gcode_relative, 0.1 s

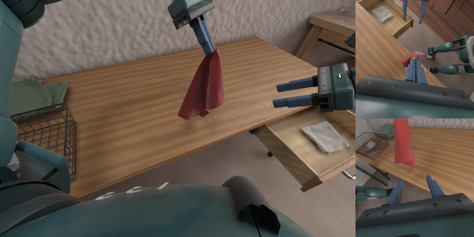R 484 -116 1034, 14 80 -58, 99 -17 1, 59. L 498 88 1117, -14 -56 -82, -97 24 -1, 2. Base. Head 20 49. Camera 103 27 1294, 62 23 -75, 35 -94 0

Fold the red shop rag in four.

T2 G91 G1 X2.8 Y-2.6 Z7.0 A-1.3 B0.2 C1.3 S0.0
